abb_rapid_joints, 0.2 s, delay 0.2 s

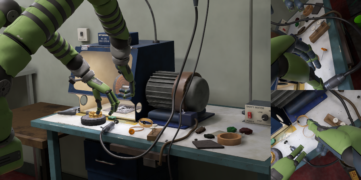R joints -3 43 2 91 -10 28 74, 727 -81 212, -1 76 -64, 56 -53 -64, 0, tips 74 112 91, 22 80 122, 4 84 130. L joints -30 70 -36 73 -105 -39 61, 781 9 92, 22 7 -97, -30 95 0, 45, tips 15 -11 146, 23 -71 144, 6 -71 144. Torso joints 492. Camera -623 -1242 565, 78 60 -20, 60 -80 -4
T_ROB_R: MoveAbsJ [-3.5,43.1,1.9,90.6,-10.3,27.7,74.0], vmax, fine, tool0;
T_ROB_R: g_MoveTo 0.0;
T_ROB_R: Set_thumb [73.8,112.0,91.2];
T_ROB_R: Set_index [22.4,80.1,121.6];
T_ROB_R: Set_middle [4.4,83.7,129.7];
T_ROB_L: MoveAbsJ [-29.5,69.6,-36.4,72.7,-105.0,-38.8,61.1], vmax, fine, tool0;
T_ROB_L: g_MoveTo 44.9;
T_ROB_L: Set_thumb [15.1,-11.2,146.2];
T_ROB_L: Set_index [23.5,-71.0,143.6];
T_ROB_L: Set_middle [6.2,-71.2,143.8];
Set_torso [492.0];

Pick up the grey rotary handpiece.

T_ROB_R: Set_thumb [73.5,112.5,91.0];
T_ROB_R: Set_index [22.3,80.2,121.8];
T_ROB_R: Set_middle [4.4,83.5,129.6];
T_ROB_L: MoveAbsJ [-25.5,76.4,-35.1,65.7,-103.5,-37.9,60.6], vmax, fine, tool0;
T_ROB_L: g_MoveTo 44.1;
T_ROB_L: Set_thumb [14.3,-11.2,146.2];
T_ROB_L: Set_index [23.5,-70.2,143.6];
T_ROB_L: Set_middle [6.2,-71.0,144.0];
